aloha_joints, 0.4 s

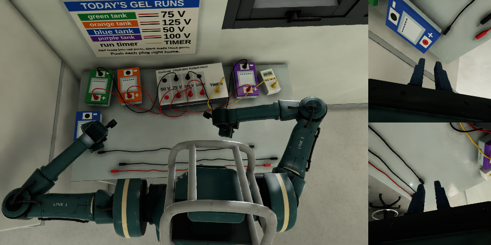R joints 93 32 -107 122 -100 98 15, 355 -170 168, 6 -39 -92, 96 -22 16, 21. L joints 93 91 -100 135 -117 100 -23, 305 441 213, 7 45 -89, -90 -36 -25, 21. Torso joints 455. Base. Camera 60 59 1193, 30 -1 -95, -3 -100 0
[1.614, 1.595, -1.745, 2.353, -2.050, 1.752, -0.394, 0.19, 1.619, 0.560, -1.876, 2.124, -1.748, 1.718, 0.265, 0.19, 0.455, 0.000, 0.000, 0.000]

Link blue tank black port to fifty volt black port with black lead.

[1.570, 1.406, -2.043, 2.313, -2.263, 1.779, -0.384, 0.19, 1.581, 0.550, -2.058, 2.140, -1.804, 1.793, 0.172, 0.19, 0.455, 0.000, 0.000, 0.000]
